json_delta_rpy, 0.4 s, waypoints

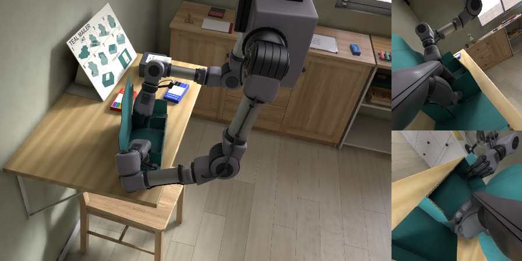R 414 -107 1030, 20 -21 -96, 4 98 -20, 0, tips 15 38 124, 21 51 126, 5 51 124, -12 43 56, -28 40 51. L 370 101 1020, -12 -35 -93, 4 93 -36, 0, tips 16 -43 122, 21 -56 125, 5 -55 126, -12 -43 55, -28 -40 51. Base. Camera 232 1193 2133, -2 -76 -66, -99 -6 10

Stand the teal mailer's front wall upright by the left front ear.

{"right": {"position": {"x": -0.2, "y": -0.9, "z": -2.3}, "rotation": {"roll": -0.2, "pitch": 0.2, "yaw": -0.1}, "thumb": {"thumb_x": 2.8, "thumb_y": 21.1, "thumb_z": -8.1}, "index": {"index_x": -0.9, "index_y": -12.3, "index_z": -5.1}, "middle": {"middle_x": 0.0, "middle_y": -4.2, "middle_z": -1.9}, "ring": {"ring_x": 0.1, "ring_y": 0.0, "ring_z": -0.1}, "little": {"little_x": 0.2, "little_y": 0.1, "little_z": -0.1}}, "left": {"position": {"x": -1.4, "y": 2.7, "z": -3.9}, "rotation": {"roll": -0.1, "pitch": 1.6, "yaw": 2.2}, "grip": 0.01, "thumb": {"thumb_x": 1.3, "thumb_y": -14.8, "thumb_z": -6.1}, "index": {"index_x": -1.0, "index_y": 11.3, "index_z": -4.3}, "middle": {"middle_x": 0.0, "middle_y": 12.5, "middle_z": -6.5}, "ring": {"ring_x": 0.1, "ring_y": 0.0, "ring_z": -0.1}, "little": {"little_x": 0.2, "little_y": 0.0, "little_z": 0.1}}}
